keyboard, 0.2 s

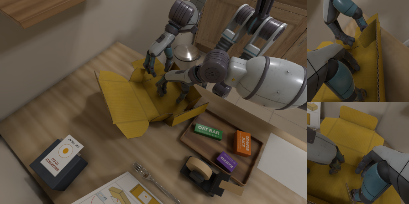R 30 542 535, 6 96 -26, -91 -6 -41, 47, tips 21 24 153, 30 92 155, 6 91 154. L 78 577 414, -16 97 -19, 82 2 -58, 56, tips 22 -20 153, 30 -96 154, 6 -97 155. Base. Camera 1381, 0 84 55, 100 0 0

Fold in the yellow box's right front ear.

R> d15 f10 s11 x1 L> z11
